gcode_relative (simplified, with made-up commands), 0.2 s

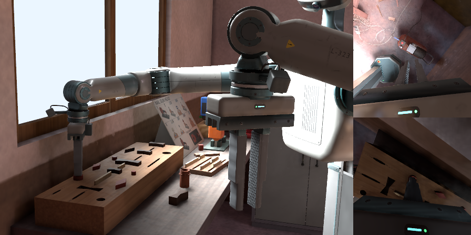R 717 -340 111, 1 0 -100, -21 -98 0, 0. L 518 462 288, 1 0 -100, 100 10 1, 21. Base. Camera 817 1055 528, -29 -94 -17, -96 29 2

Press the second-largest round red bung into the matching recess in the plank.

T1 G91 G1 X-0.4 Y-0.5 Z6.2 A0.0 B0.0 C0.0 S0.1
T2 G91 G1 X0.3 Y-0.1 Z-0.1
